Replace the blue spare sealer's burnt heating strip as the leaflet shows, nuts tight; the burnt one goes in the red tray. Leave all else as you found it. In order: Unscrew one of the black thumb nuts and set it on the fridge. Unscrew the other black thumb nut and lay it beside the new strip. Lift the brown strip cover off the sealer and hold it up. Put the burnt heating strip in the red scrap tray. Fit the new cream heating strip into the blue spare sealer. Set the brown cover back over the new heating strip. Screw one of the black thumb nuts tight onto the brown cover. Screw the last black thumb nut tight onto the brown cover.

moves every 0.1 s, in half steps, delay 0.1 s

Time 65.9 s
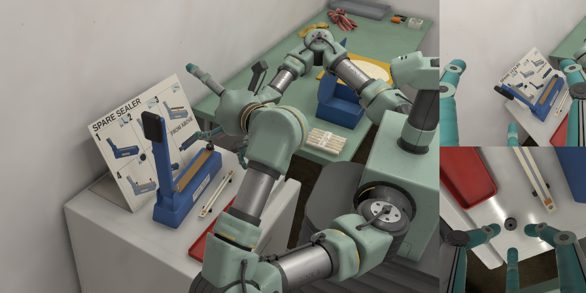C537 R541720526500600500508500600042t500470647i525515646m475514646e589630567 L504610442456526586588497547142t500582647i571459647m429459647e512646349

R448430528500628500500
R444444531500636500500e489486487
R444454531500638500500e484490484
R444460531500638500500
R445464529500640500500
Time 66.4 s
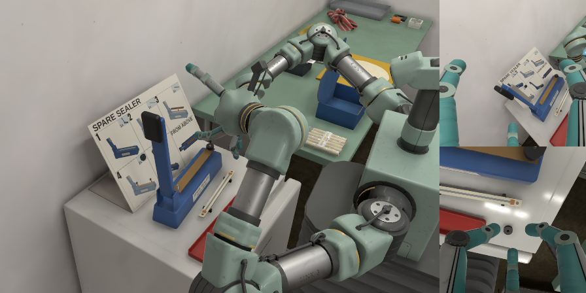C537 R531709531501600500576499565043t500470647i525515646m475514646e588627566 L504611442456527586588497547142t500582647i571459647m429459647e512646349

R448468528501640503500
R449472527501640503500
R452476526502638501500
R454480525500638500500
R455484523500638500500
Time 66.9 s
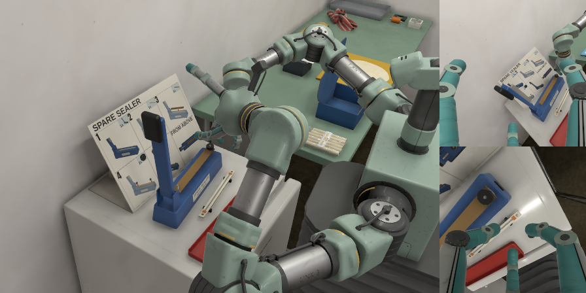C537 R520704537500600500595500469043t500470647i525515646m475514646e583627562 L504610442456527586588497547142t500582647i571459647m429459647e512646349

R458488523502640501500
R458490523502640501500
R461492522502640501500
R461494522501640503500
R462498520499638502500e468514475
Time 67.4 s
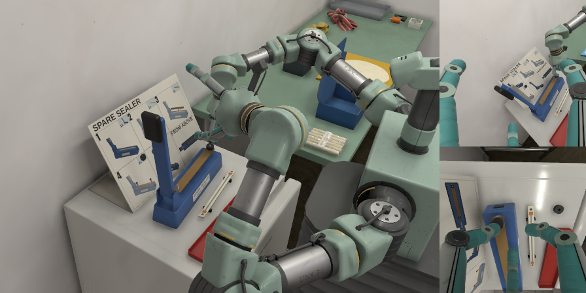C537 R511702541500600500532500405043t500470647i525515646m475514646e578629559 L504610442456527586588497547142t500582647i571459647m429459647e512646349

R464506519499628502500
R471516516500606500500
R480522512500576500500
R492516507500544500500
R498508504
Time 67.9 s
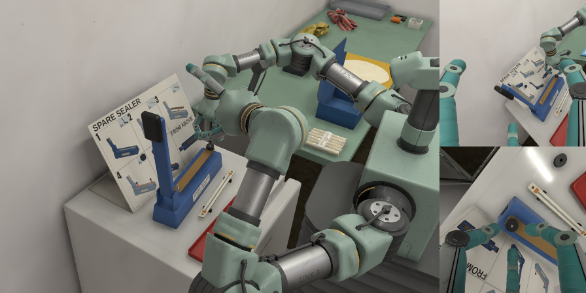C537 R505705544501600500469500405043t500470647i525515646m475514646e574631556 L504610442456527586588496547142t500582647i571459647m429459647e512646349

hold
R504498502502502501500
hold
hold
hold
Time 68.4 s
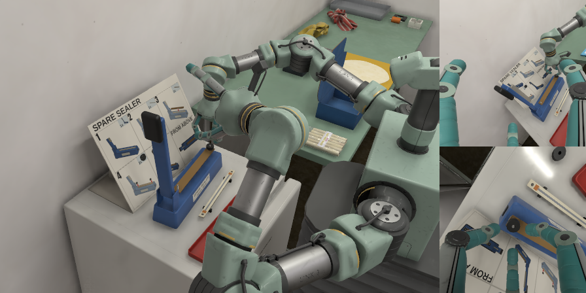C537 R505705544500600501464501407043t500470647i525515646m475514646e574632556 L504610442456527586588497547142t500582647i571459647m429459647e512646349

R504514497
R505532498
R505546498
R504548500
R504542500
R504534500
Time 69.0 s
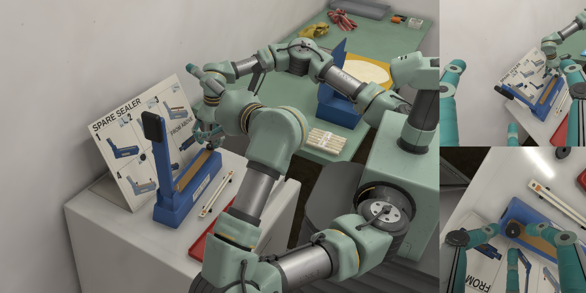C537 R505712544500600501464501407043t500470647i525515646m475514646e573637556 L504610442456527586588497547142t500582647i571459647m429459647e512646349

R504522500
hold
hold
hold
hold
